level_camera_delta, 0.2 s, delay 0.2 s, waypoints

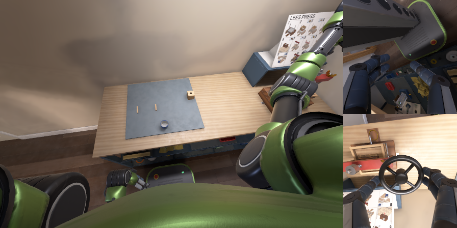R 710 390 536, 0 100 0, -99 0 -15, 87, tips 0 -50 145, 12 53 147, -12 53 147. L -165 808 -12, 51 82 -25, -65 56 51, 44, tips 0 31 146, 12 -30 147, -12 -30 147. Base. Head -9 60. Camera 1566, 0 87 50, 100 0 0

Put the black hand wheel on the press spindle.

R499499500500499500486t500523498i500480500m500479500 L500500500500500500499t500499500i500500500m500500500 B498449499
